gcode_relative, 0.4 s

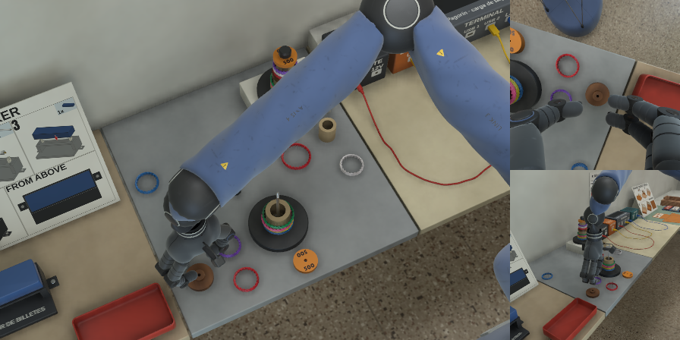R 635 244 80, 0 0 -100, 0 100 0, 36, tips 0 -30 159, 15 29 160, -15 28 160. Base. Camera 46 493 1584, 40 -27 -88, -61 -79 -3

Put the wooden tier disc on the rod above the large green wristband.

G91 G1 X0.0 Y5.6 Z-31.1 A0.0 B0.0 C0.0 S35.4
